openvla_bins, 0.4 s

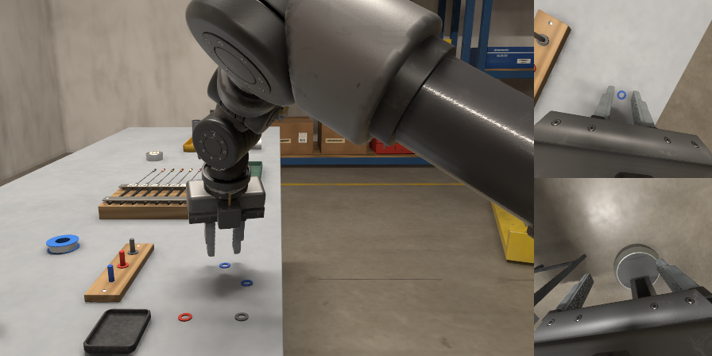R 503 38 591, 1 97 26, 100 0 -3, 110. L -70 109 728, -8 80 59, 97 -7 23, 30. Camera 1175, -1 -97 -26

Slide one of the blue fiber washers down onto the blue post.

128 128 128 128 128 128 255 128 140 132 128 128 128 70
